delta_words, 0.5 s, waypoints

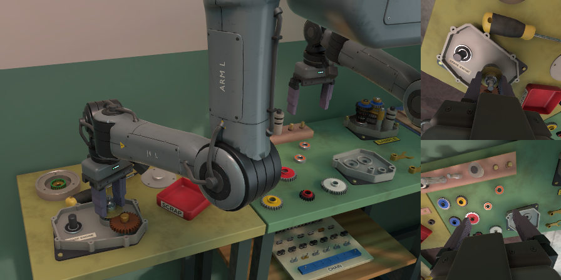R 293 526 1129, 0 100 0, 91 0 41, 94. L -182 626 794, 0 100 0, 63 0 78, 40. Base. Camera 682, 3 50 87, 100 -5 0

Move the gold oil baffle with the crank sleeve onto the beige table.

R right 0 L right 0 close 40 B500500500
